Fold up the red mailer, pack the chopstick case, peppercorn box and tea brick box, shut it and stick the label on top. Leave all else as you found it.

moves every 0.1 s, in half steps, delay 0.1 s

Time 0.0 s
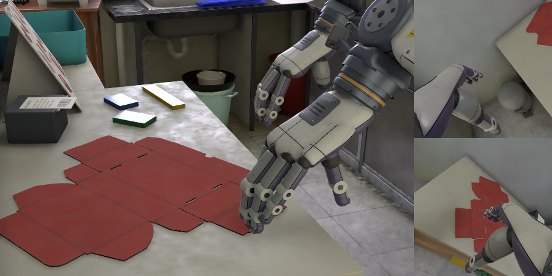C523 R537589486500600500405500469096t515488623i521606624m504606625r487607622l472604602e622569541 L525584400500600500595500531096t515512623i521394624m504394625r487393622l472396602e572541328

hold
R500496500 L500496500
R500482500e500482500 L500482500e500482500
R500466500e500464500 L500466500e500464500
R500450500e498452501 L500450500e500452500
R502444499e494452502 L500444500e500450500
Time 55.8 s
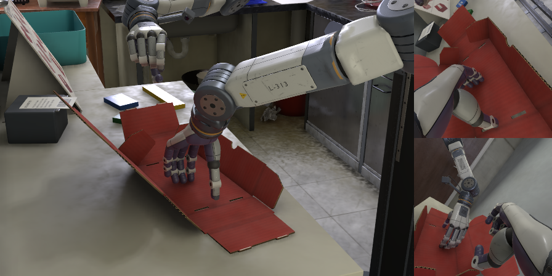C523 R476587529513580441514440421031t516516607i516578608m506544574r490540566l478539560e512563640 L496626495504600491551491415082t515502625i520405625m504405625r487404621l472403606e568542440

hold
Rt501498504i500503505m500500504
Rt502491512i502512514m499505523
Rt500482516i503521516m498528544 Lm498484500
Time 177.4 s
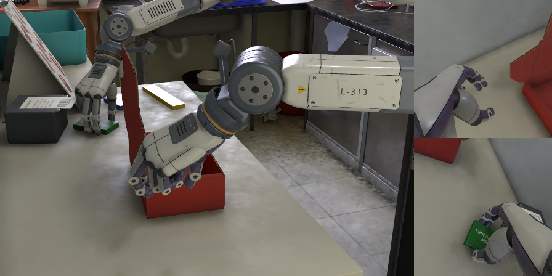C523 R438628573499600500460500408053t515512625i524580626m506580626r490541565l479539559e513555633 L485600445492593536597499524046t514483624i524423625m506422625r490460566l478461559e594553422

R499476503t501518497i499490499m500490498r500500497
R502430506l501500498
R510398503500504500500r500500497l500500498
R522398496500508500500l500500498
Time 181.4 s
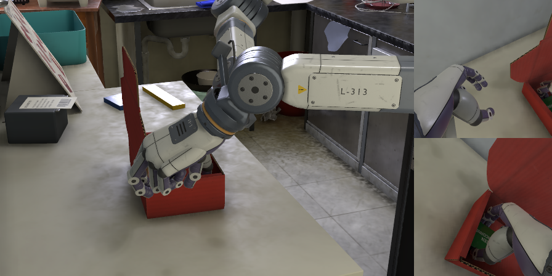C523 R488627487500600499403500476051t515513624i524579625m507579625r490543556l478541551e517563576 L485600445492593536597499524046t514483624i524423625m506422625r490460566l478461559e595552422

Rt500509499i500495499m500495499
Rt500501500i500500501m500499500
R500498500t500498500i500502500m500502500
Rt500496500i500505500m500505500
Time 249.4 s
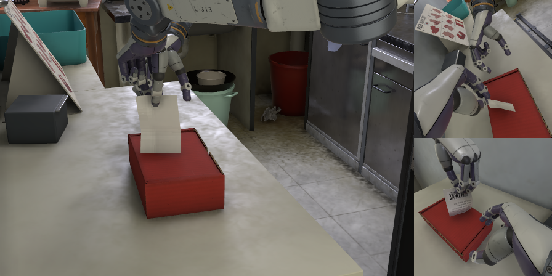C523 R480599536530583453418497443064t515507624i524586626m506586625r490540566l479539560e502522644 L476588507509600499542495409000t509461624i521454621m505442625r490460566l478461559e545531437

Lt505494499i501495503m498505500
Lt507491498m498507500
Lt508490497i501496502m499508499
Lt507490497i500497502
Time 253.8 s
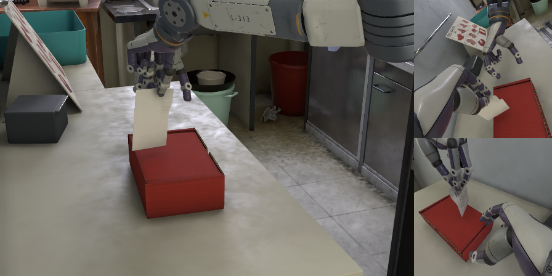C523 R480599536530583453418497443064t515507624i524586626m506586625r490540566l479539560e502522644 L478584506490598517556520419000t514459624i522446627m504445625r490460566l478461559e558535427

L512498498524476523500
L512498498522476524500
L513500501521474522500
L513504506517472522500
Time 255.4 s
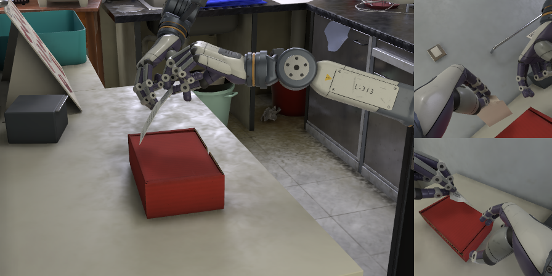C523 R480599536530583453418497443064t515507624i524586626m506586625r490540566l479539560e502522644 L484584509423563508562578491000t514459624i522446627m504445625r490460566l478461559e615589486

L502504506500482511500
hold
L500502500501496502500
hold
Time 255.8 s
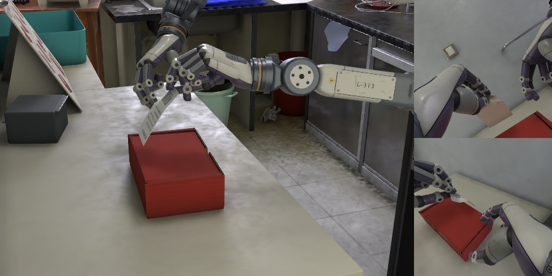C523 R480599536530583453418497443064t515507624i524586626m506586625r490540566l479539560e502522644 L484585510417555496555584502000t514459624i522446627m504445625r490460566l478461559e619586510

hold
hold
hold
hold
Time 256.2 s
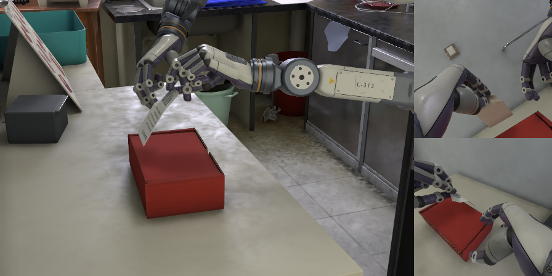C523 R480599536530583453418497443064t515507624i524586626m506586625r490540566l479539560e502522644 L484585510416555495555584503000t514459624i522446627m504445625r490460566l478461559e619586511

L498498501
hold
hold
hold
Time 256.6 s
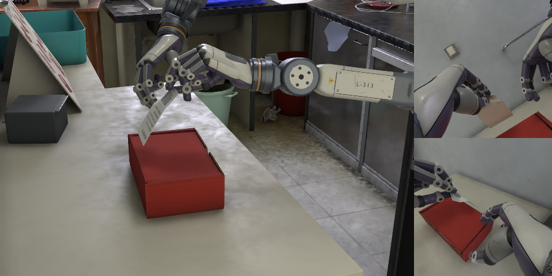C523 R480599536530583453418497443064t515507624i524586626m506586625r490540566l479539560e502522644 L484585510416555496555584503000t514459624i522446627m504445625r490460566l478461559e619586511

hold
hold
Le500502489
Le499504481
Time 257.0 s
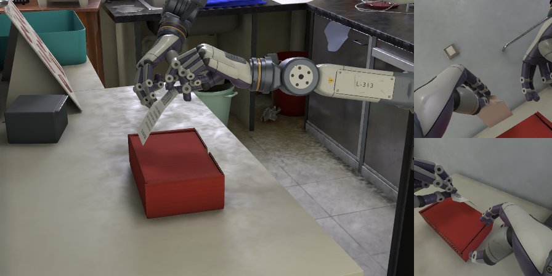C523 R480599536530583453418497443064t515507624i524586626m506586625r490540566l479539560e502522644 L484585510416555496555584503000t514459624i522446627m504445625r490460566l478461559e619586511

Le500504477
Le499504475
Le499506468
Le497508458
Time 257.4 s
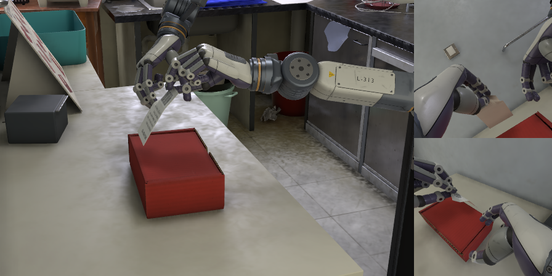C523 R480599536530583453418497443064t515507624i524586626m506586625r490540566l479539560e502522644 L484585510416555496554584503000t514459624i522446627m504445625r490460566l478461559e619587507

Le494508443
Le487508426
L500500500e479506410
Le471502398
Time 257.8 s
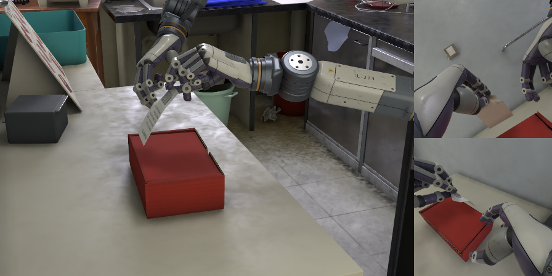C523 R480599536530583453418497443064t515507624i524586626m506586625r490540566l479539560e502522644 L484584510416555495555584503000t514459624i522446627m504445625r490460566l478461559e618589496

R495502493507488506500 L501510504e472496412
R487506488520472518500 L500526506e479496444
R480506482528462528500 L498538507e488498474
R479508482531458531500 L497542503e495500491
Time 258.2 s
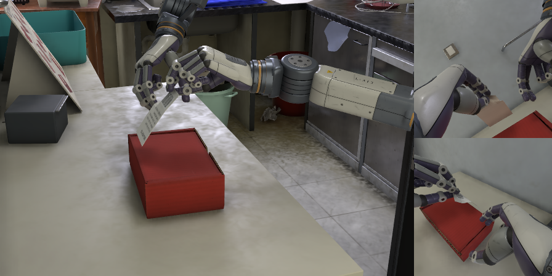C523 R479600535529587460423496436064t515507624i524586626m506586625r490540566l479539560e499517639 L484586511416554495554584503000t514459624i522446627m504445625r490460566l478461559e613588479

R481508484532458529500 L501538502e499498496
R479506484533458531500 L503536503
R479508484533460531500 L510534503
R481510484533458531500 L514536503
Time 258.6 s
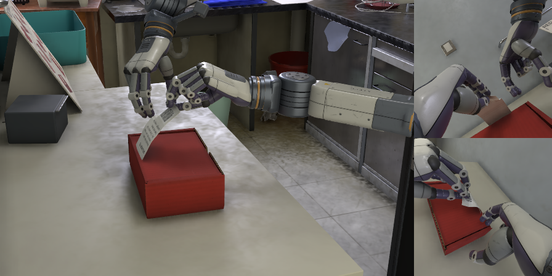C523 R474602533517598487446498416064t515507624i524586626m506586625r490540566l479539560e491501619 L484594512416555496554584503000t514459624i522446627m504445625r490460566l478461559e612588478

R487506488525468523500 L521538505
R493502494513484512500 L524538506
L525538505
L522536509
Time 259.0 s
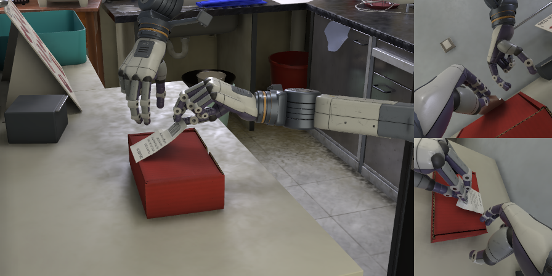C523 R471603531502600505465506407064t515507624i524586626m506586625r490540566l479539560e490491603 L488602512416555496554584503000t514459624i522446627m504445625r490460566l478461559e614588476

L519534506
L513528501
L508520499
hold
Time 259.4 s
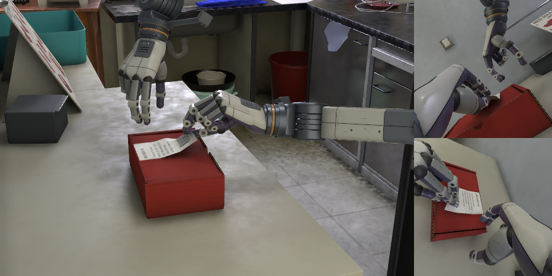C523 R471604531502600505465506407064t515507624i524586626m506586625r490540566l479539560e490491603 L492608514416555496554584503000t514459624i522446627m504444625r490460566l478461559e615587474

L501502502t501500500
Lt501499500
hold
hold
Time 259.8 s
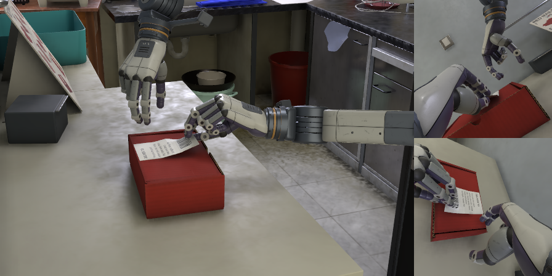C523 R471604531502600505465506407064t515507624i524586626m506586625r490540566l479539560e490491603 L492610514416555495554584503000t514459624i522446627m504444625r490460566l478461559e615587474

R509506467 L504500500t502498499
R516512434 L507500502
R520514416 L510500503t503497499
R519516418 L509500501m499500500
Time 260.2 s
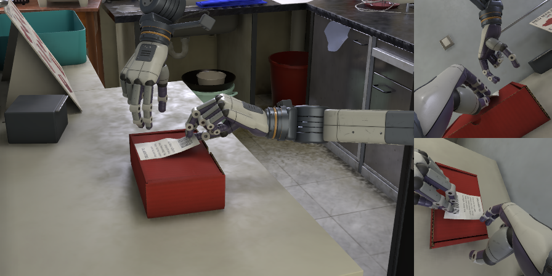C523 R472605525502600505465505407064t515507624i524586626m506586625r490540566l479539560e489493598 L493610514416555496555584503000t515459624i522446627m504444625r490460566l478461559e615587473

R512522446e498540473 L507500502
R506532481e496554506
R498536501e495556521 Lt501499499m500501499
R499536503e498554518 Lt501499500m500502499
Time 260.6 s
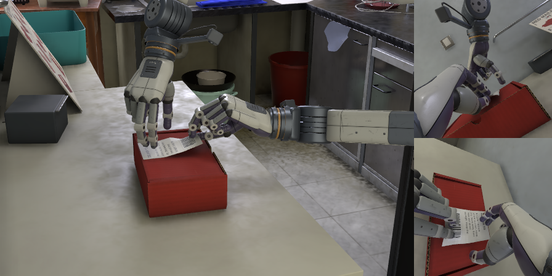C523 R475608514502600506465506407064t515507624i524586626m506586625r490540566l479539560e489501591 L494610514416555496555584503000t516458624i522445627m503444626r490460566l478461559e616587473

R500528504e499536515 Lt501500500m501502499
R500526506m500502501e500522500
Ri500503500m500503501 Lm501500500
Lt501498500
